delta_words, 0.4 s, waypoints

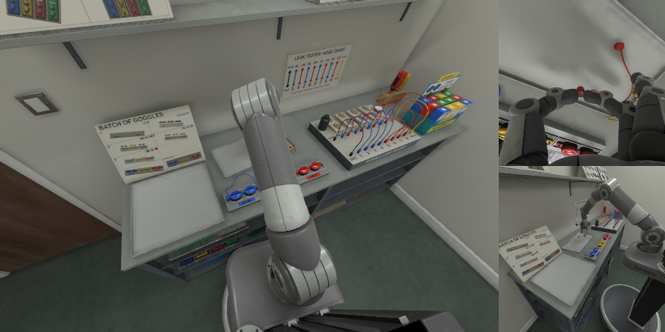R 96 702 723, 4 100 6, 58 -7 81, 8, tips 0 -18 158, 30 95 177, 0 13 160, -30 94 177. Base. Camera 1593, 0 78 62, 100 0 0

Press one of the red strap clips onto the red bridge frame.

R right 57 up 4 near 69 ccw 26 close 8t500505497i500500500m500492496r500501500 B500500500
